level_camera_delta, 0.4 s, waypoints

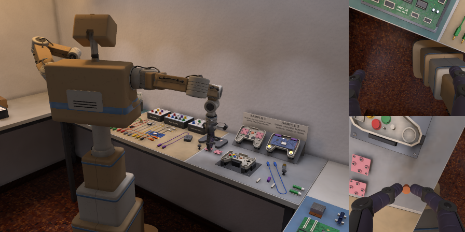R 186 707 1426, 0 100 0, -39 0 -92, 11, tips 0 -15 146, 0 13 147. L -619 591 1887, 0 100 0, 96 0 -27, 126, tips 0 75 146, 0 -74 147. Base. Camera 793, 0 35 94, 100 0 0

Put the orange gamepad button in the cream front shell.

R504502503500500500496t500501500i500498499 L504500503500500500500 B526477570
